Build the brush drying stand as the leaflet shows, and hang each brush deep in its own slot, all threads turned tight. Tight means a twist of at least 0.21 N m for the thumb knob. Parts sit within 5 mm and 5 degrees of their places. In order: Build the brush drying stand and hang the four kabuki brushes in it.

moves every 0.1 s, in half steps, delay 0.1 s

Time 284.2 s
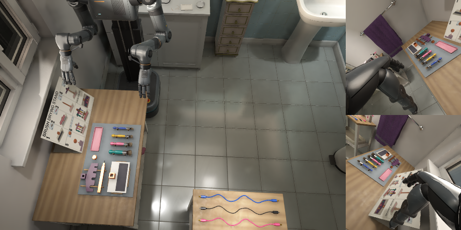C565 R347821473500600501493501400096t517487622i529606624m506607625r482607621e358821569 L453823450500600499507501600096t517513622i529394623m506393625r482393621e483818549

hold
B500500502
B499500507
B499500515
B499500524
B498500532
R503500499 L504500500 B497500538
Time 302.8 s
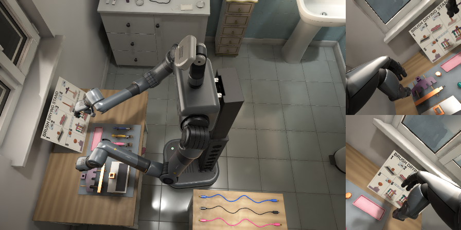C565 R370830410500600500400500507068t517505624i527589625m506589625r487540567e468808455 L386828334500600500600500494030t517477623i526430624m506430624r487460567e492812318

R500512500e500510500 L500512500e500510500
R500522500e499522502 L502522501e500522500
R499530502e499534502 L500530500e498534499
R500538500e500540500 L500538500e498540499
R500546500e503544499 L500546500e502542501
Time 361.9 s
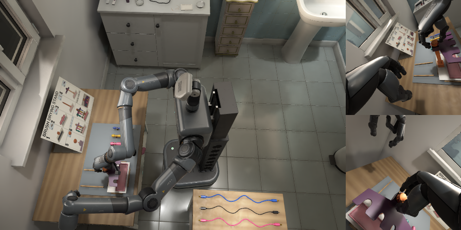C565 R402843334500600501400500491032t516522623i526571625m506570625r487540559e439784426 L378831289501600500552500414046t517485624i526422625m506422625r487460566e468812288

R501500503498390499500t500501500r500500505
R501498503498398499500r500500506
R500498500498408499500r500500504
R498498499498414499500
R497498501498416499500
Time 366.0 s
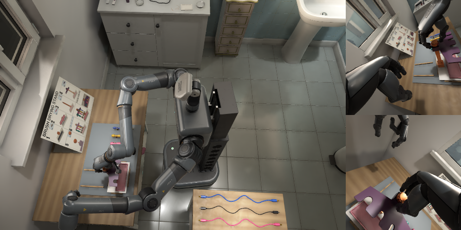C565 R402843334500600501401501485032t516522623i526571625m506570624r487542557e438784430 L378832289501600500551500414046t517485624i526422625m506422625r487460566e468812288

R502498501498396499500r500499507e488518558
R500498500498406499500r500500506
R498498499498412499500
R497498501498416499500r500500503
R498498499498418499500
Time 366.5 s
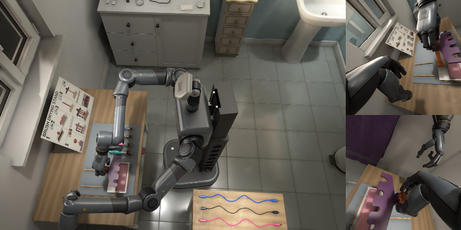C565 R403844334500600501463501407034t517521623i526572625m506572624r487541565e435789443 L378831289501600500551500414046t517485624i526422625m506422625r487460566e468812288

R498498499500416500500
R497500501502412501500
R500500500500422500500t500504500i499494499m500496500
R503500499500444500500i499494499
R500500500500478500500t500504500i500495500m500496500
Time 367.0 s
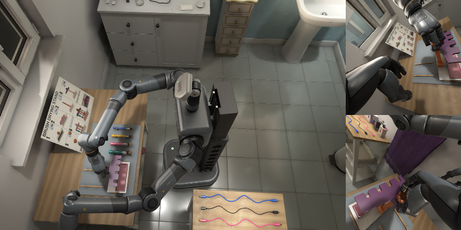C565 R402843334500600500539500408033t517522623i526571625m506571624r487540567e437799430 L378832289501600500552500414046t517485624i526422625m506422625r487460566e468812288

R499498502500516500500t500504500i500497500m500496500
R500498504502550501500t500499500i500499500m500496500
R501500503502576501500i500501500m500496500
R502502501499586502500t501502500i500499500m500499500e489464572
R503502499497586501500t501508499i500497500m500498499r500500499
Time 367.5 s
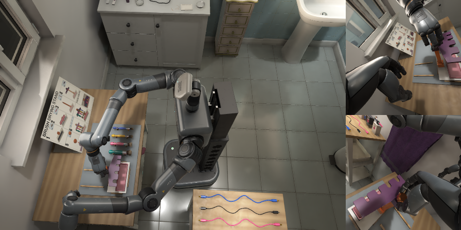C565 R402843334500600501517501401026t516524624i525567624m506566624r487540567e435798436 L378832289501600500552500414046t517485624i526422625m506422625r487460566e468812288

R503500499498586499500t501513498i500494499m500497499r500500497
R503500499500586500500t501513497i499493498m500495498e503466506
R501500498500590500500t502513497i499492498m500493498r500500497
R501500498500596500500r500500497
R499500497500604500500r500500497
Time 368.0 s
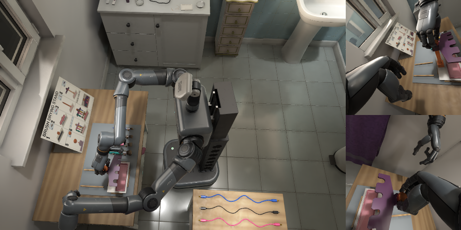C565 R403843334500600501446501416023t516527623i525566625m506566624r487540564e435788442 L378831289501600500551500414046t517485624i526422625m506422625r487460566e468812288

R499500497501608503500r500500497
R499500497501610503500e525492408
R499500497502610501500t502513497r500500497
R498500499502608501500
R500500500502592501500t501507499i500496499m500497499r500500499
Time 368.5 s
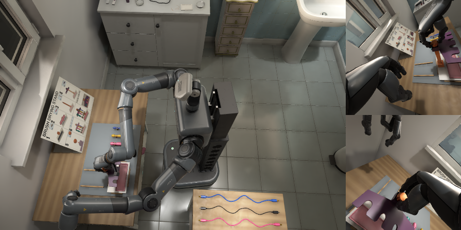C565 R402843334500600500400500509022t516527624i525566625m506565624r487540560e440786422 L378832289501600500551500414046t517485624i526422625m506422625r487460566e468812288

R502500501503562499500t500501500i500499500m500499500r500500501e539506432
Rt500499500i500501500m500501500r500500502
R502500501500486500500t500499500i500502500m500502500
R501500503500448500500t501498500i500503500m500502500e472480553
R501500503500416500500t500498500i500503500m500503500
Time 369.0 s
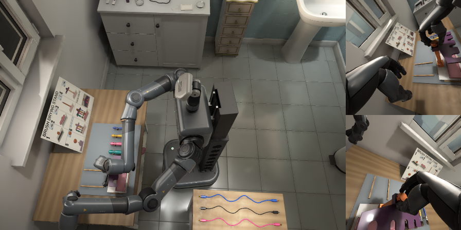C565 R402843333500600500412500548026t516525624i525567625m506566625r487540560e446788410 L379832289501600500552500414046t517485624i526422625m506422625r487460566e468812288

R503500502499398497500t501496500i500504500m500505500r500500502
R503500502499390497500r500500504e466492600
R503500502498388499500t501499500r500500505
R503500502498390499500r500500504
R501498503498394499500r500500503e487514559
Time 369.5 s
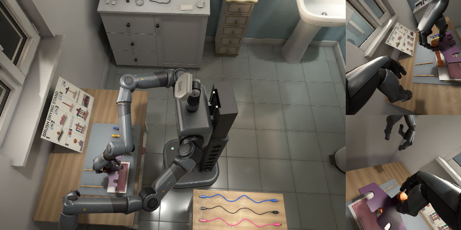C565 R402844334500600501405500469034t517521624i526572625m506571625r487540563e437785434 L378832289501600500551500414046t517485624i526422625m506422625r487460566e468812288

R499498502498404499500
R498498499498414499500
R498498499498416499500
R498498499498416499500
R497498501500416500500
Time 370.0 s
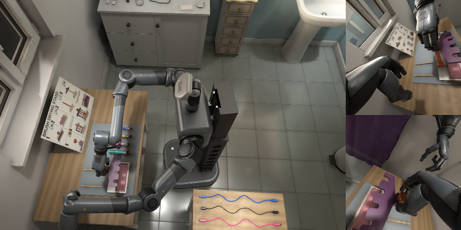C565 R403844334500600501475500403034t517522624i526572625m506572625r487540567e435791443 L378831289501600500551500414046t517485624i526422625m506422625r487460566e468812288

R497498501502414501500
R500500500500420500500t500505500i500495500m500495500
R500502500500440500500t500506500i499494500
R500500500500464500500m500495500
R499498502500484500500t500505500i499494500m500494500
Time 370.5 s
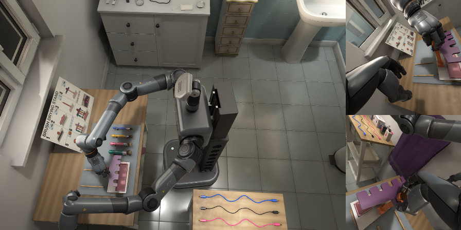C565 R402844334501600500545500411027t517525624i525569625m506569625r487540567e437800427 L378832289501600500552500414046t517485624i526422625m506422625r487460566e468812288

Rt500500499i500499500m500494500
Rt500503499i500497499m500499499
Rt501509497i500496498m500498498r500500499
Rt501515497i500494498m500497498r500500497
Rm500496498
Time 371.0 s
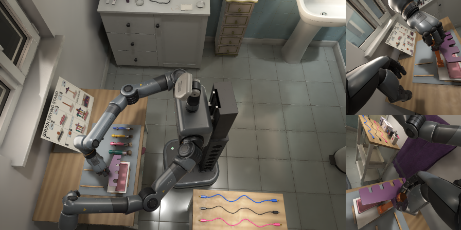C565 R402844334501600500552500414024t517525624i525566625m506566625r487540566e438800424 L378832289501600500552500414046t517485624i526422625m506422625r487460566e468812288

R502498501t501512497m500495498r500500497
Rt501513497i499492498m500494498r500500497
R500498500500514500500t502521493i499488497m500490496r500500497
R500498500500532500500t503528489i499484495m500486494r500500497
R502498501501558503500t504529489r500500497
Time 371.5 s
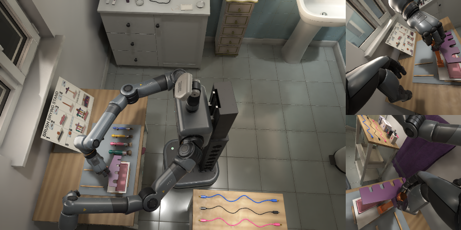C565 R402844334501600500548500412022t516527623i525566625m506566624r487540562e438800426 L378832289501600500551500414046t517485624i526422625m506422625r487460566e468812288

R502498501501582503500t504530489i499483495m500485494e484474581
R503500502498590499500t504529489r500501498
R504500500498586499500r500501498
R503500499500586500500e502462522
R501500498500588500500m500486494r500501499e501484505
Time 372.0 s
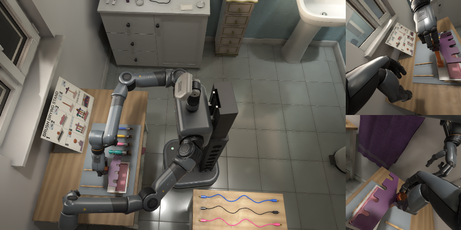C565 R403844334500600501479501402021t516528623i525566625m506565624r487541558e435793443 L378831289501600500551500414046t517485624i526422625m506422625r487460566e468812288

R501500498500592500500
R499500497500598500500
R499500497502602501500
R498500499502602501500e517488427
R498500499502602501500e526482414
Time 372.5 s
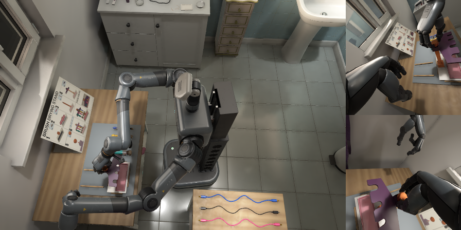C565 R402844334501600500411501454021t516528623i525566625m506565624r487542557e436789436 L378831289501600500551500414046t517485624i526422625m506422625r487460566e468812288

R498500499502602501500
R498500499502600501500e541504399
R500500500502586501500
R502500501503566499500e542504427
R502500501503538499500
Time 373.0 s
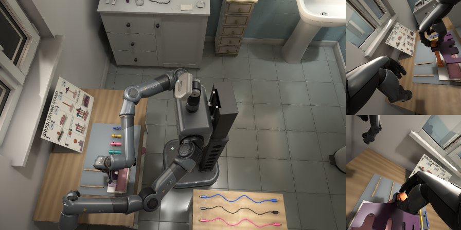C565 R402844333500600499409500541021t516528623i525566625m506565624r487542557e445788413 L379832289501600500552500414046t517485624i526422625m506422625r487460566e468812288

hold
hold
hold
hold
R500500500500498500500t503521493i499488496m500490496
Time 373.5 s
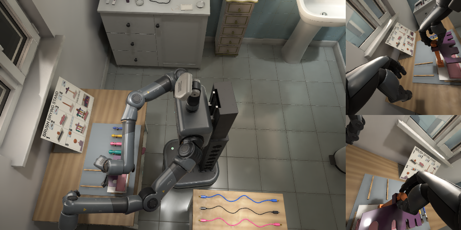C565 R402844334500600500417500556021t516528623i525566625m506565624r487542557e448788407 L378831289501600500551500414046t517485624i526422625m506422625r487460566e468812288

R500500500500492500500t501506499i500497499m500497499
R501500503500476500500t500499500i500501500m500501500
R501500503500456500500t500499500i500501500m500502500
R501500503499428497500t499499500i500502500m500502500
R501500503499404497500t499498500i500502500m500502500e461478593
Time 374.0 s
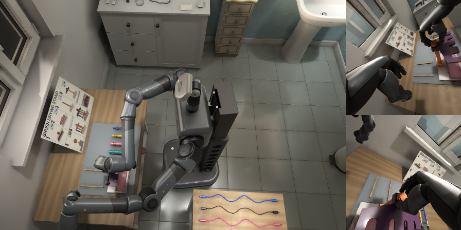C565 R402844333500600500408499539024t517526624i525567625m506567624r487542557e445787413 L378832289501600500551500414046t517485624i526422625m506422625r487460566e468812288

R501500503498392499500t499495500i500505500m500505500r500499502
R503500502498390499500t500495500m500506500r500499505
R503500502499390497500t500497500m500503500r500498506e479512582
R502498501498392499500t501499500r500499506
R499498502498400499500r500500505e493506544
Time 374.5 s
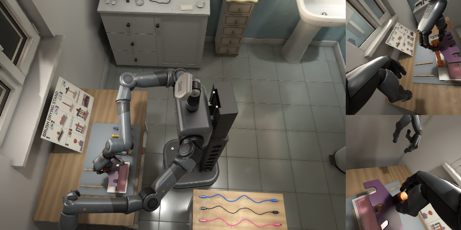C565 R403844334501600501416501446035t516521624i526572625m506573624r487541561e437786437 L378831289501600500551500414046t517485624i526422625m506422625r487460566e468812288

R499498502498410499500
R498496499498416499500i500499500r500500502
R498498499498418499500
R498498499500418500500e498558467
R497500501500414500500
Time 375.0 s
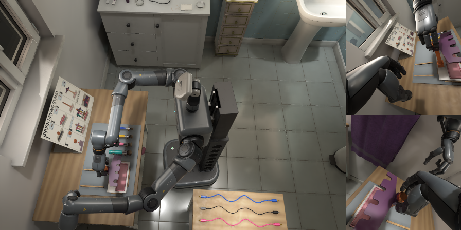C565 R403844334500600501479501402035t517521624i526572625m506572624r487540566e435792442 L378831289501600500551500414046t517485624i526422625m506422625r487460566e468812288

R497500501500414500500t500502500i500497500m500498500
R500498500500432500500t500505500i499494500m500495500
R502500501500454500500t500505500
R501500503501476503500t500505500i499494500m500495500
Rt500499500i500499500m500495500
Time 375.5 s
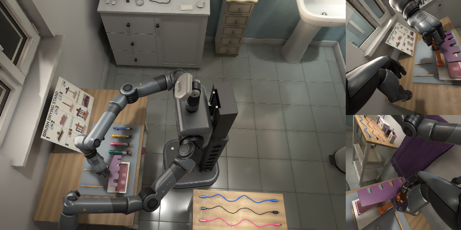C565 R403844334501600500551499414027t517524624i525567625m506568624r487540566e438800425 L378832289501600500552500414046t517485624i526422625m506422625r487460566e468812288

Rt500499500m500495500
Rm500495500
Rt501511498i499492498m500496498r500500499
R500500500500502500500t502520495i499488497m500493496r500500497
R499500502500516500500t501516496i499491498m500495497
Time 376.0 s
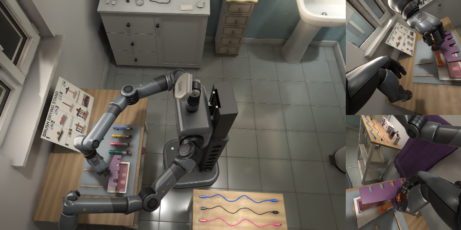C565 R403844334500600500553500415024t517524624i525566625m506563625r487540566e439800424 L378832289501600500552500414046t517485624i526422625m506422625r487460566e468812288

R499500502500534500500t502518495i499491497m500493497r500500497
R502498501500550500500t502520494i499489496m500491496r500500497
R502498501500562500500t503522494i499488496m500490496e486484568
R503500499498566499500t503524492i499486495m500489495r500500497
R503500499497566501500t504527491i499485496m500488495r500500497
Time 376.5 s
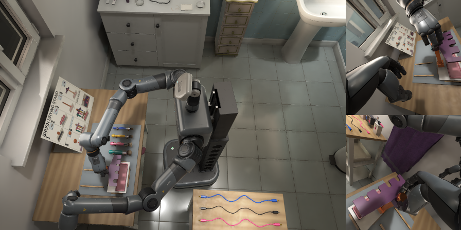C565 R402844334500600501520501402021t516526623i525565625m506564624r487540562e435799436 L378832289501600500551500414046t517485624i526422625m506422625r487460566e468812288

R503500499500568500500t504530489i499484495m500487494e499464534
R503500499500568500500r500501498
R500500500500568500500t505529489i499483494r500501498
R500500500500568500500
R500500500500568500500e505478487
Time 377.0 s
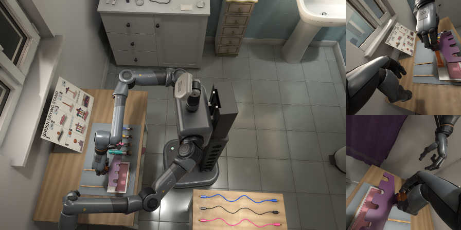C565 R402844334500600501458501409020t515527623i525565625m506564624r487541558e435790443 L378832289501600500551500414046t517485624i526422625m506422625r487460566e468812288

R501500498500568500500r500501499
R501500498500568500500
R501500498500568500500e509486459
R500500500500570500500
R500500500500568500500
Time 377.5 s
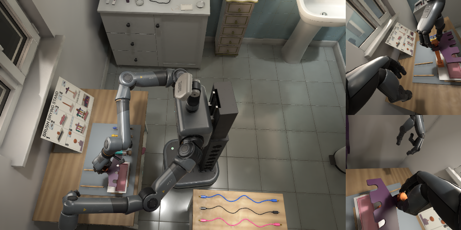C565 R402844334500600500412500452021t514527623i525564625m506564624r487542556e437786436 L378832289501600500552500414046t517485624i526422625m506422625r487460566e468812288

R502500501500552500500
R500500500500492500500t510529489m500486494r500501500
hold
Rt511529489
hold
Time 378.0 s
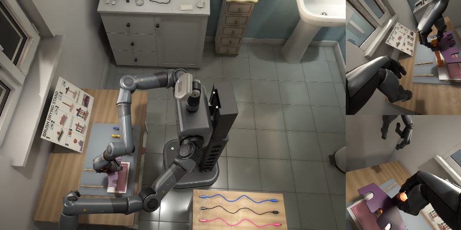C565 R402844334500600500404500472020t514527623i525565625m506563624r486543556e438786432 L378832289501600500552500414046t517485624i526422625m506422625r487460566e468812288

hold
hold
hold
R502500501500504500500
R502500501500512500500
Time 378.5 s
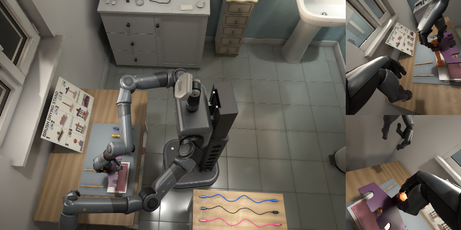C565 R402844334500600500404500472020t515527623i525565625m506563624r486543556e438786432 L378831289501600500551500414046t517485624i526422625m506422625r487460566e468812288

R501500498500520500500
R501500498500522500500
R500500500500520500500t511529489m500488495
Re505492487
hold
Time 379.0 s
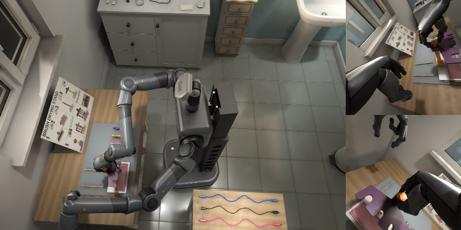C565 R402844334500600500401500485020t514527623i525565625m506563624r486543556e438786428 L378831289501600500551500414046t517485624i526422625m506422625r487460566e468812288

hold
hold
R501500498500514500500
R501500498500526500500
R500500500502522501500
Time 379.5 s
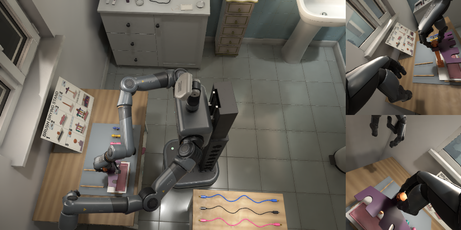C565 R402844334500600499400500491020t517527623i525564625m506563624r486543556e439785427 L378831289501600500551500414046t517485624i526422625m506422625r487460566e468812288

hold
hold
hold
hold
R502500501500508500500
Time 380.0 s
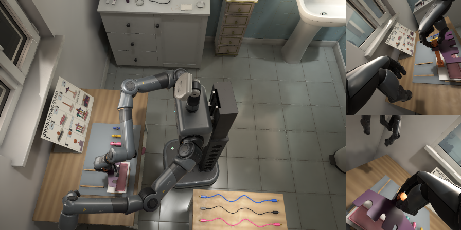C565 R402844334500600500400500500020t519527623i525564625m506564624r486543556e440786424 L378832289501600500552500414046t517485624i526422625m506422625r487460566e468812288

R499500502500520500500t505529489
R499500502500524500500
R501498503500516500500
hold
hold
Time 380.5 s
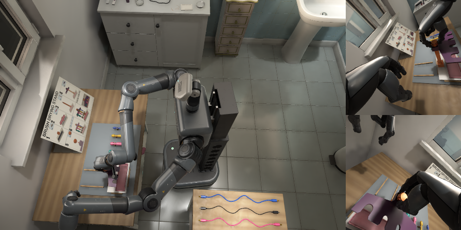C565 R402844333500600500401500512020t517527623i525564625m506565624r486543556e441786421 L378832289501600500552500414046t517485624i526422625m506422625r487460566e468812288

hold
R501500503500490500500
R501500503500476500500
R500500504500470500500
R500500504500472500500t504522493i499488496m500489496
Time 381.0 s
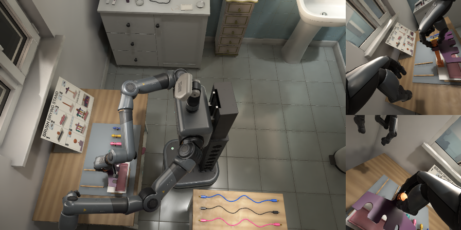C565 R402844334500600500400500503020t518527623i525564625m506564624r486543556e440786424 L378832289501600500552500414046t517485624i526422625m506422625r487460566e468812288

R501498503498484499500t500508498i500496499m500497499
R500498500498494499500t498500500i500501500m500501500
Rt498499500i500501500m500502500
R500498500t498499500i500501500m500503500
R502496501t499498500i500502500m500503500
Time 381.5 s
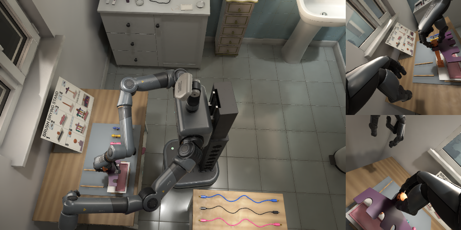C565 R402844334500600500401500490024t519525624i525566625m506565624r486543556e439786428 L378832289501600500551500414046t517485624i526422625m506422625r487460566e468812288

Rt499495500i501506500m500506500r500499502
R500494500t499493500i501508500m500507500r500499505
R501488503t499496500r500499505e503484499
R501472514500496500500i500503500r500499505e500476516
R500460532500488500500r500499505e494476543
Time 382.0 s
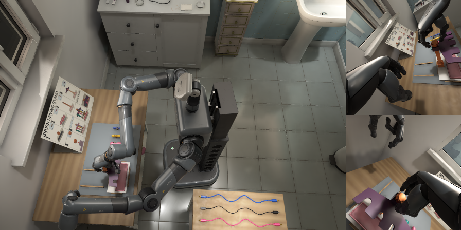C565 R402842334500600499401500490038t517519624i526573625m506573624r487542561e439785428 L378832289501600500551500414046t517485624i526422625m506422625r487460566e468812288

R500472564501478498500r500499504
R500490590501468498500r500499503
R500506597500464500500
R503516587500464500500
R505524567501464498500r500500501
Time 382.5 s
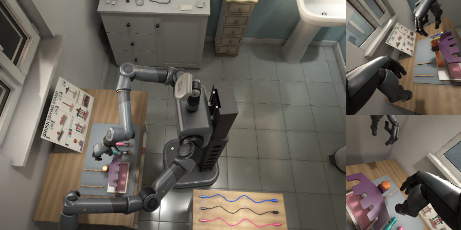C565 R402836349500600500404500471038t517519624i526574625m506574624r487540566e436782452 L378832289501600500552500414046t517485624i526422625m506422625r487460566e468812288

R505528551501464498500e511510573
R507530541500464500500
R506532533500464500500
R507536525501464498500
R508538518499464497500
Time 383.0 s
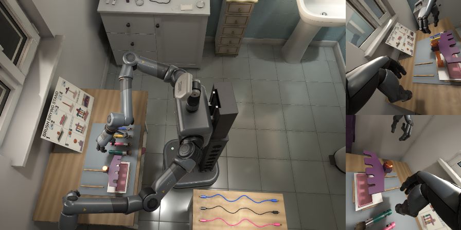C565 R404844365499600500420499440038t517519624i526574625m506574624r487540567e439786472 L378832289501600500551500414046t517485624i526422625m506422625r487460566e468812288

R510542515498464499500
R509542512500464500500
R508542509500464500500
R508542507500464500500
R509544505500464500500e498510499
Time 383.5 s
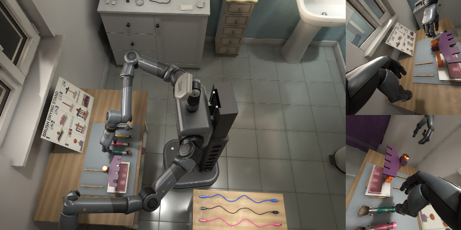C565 R406855370500600500446500416038t517519624i526574625m506574624r487540567e441791478 L378831289501600500551500414046t517485624i526422625m506422625r487460566e468812288

R510546506500464500500e498506496
R510552506500464500500
R510558506500464500500
R507562504500470500500
R505562503500478500500
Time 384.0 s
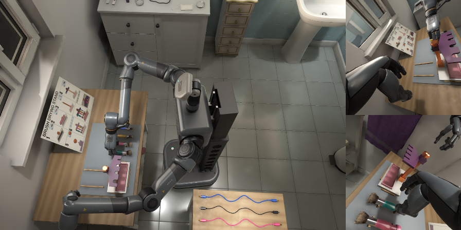C565 R409868372500600500477500403038t517519624i526574625m506574624r487540567e440795477 L378831289501600500552500414046t517485624i526422625m506422625r487460566e468812288

R503550502500488500500
R502534501
R502518501500498500500
hold
hold
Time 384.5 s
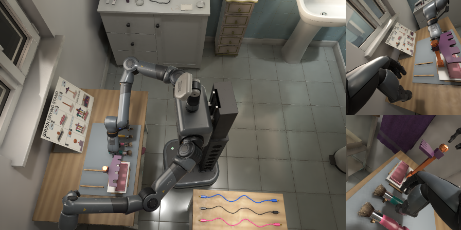C565 R410882372500600500492500400038t517519624i526574625m506574624r487540567e439802475 L378832289501600500551500414046t517485624i526422625m506422625r487460566e468812288

hold
Re503524506
R500498500e508556514
Re513572517
Re517574514
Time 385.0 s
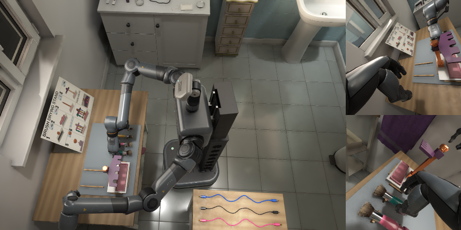C565 R410882372500600500492500400038t517519624i526574625m506574624r487540567e440808476 L378832289501600500551500414046t517485624i526422625m506422625r487460566e468812288

R501498498e519576506
Re522578501
Re525576496
R498500499e528574491
Re529574485
